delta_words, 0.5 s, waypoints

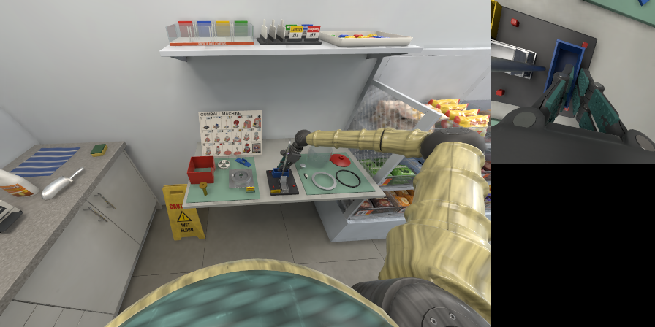R 222 710 694, -33 94 -2, -5 0 100, 11. Base. Head -14 44. Camera 767, 0 70 72, 100 0 0

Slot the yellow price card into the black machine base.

R left 22 up 58 away 6 tipright 2 B500500500
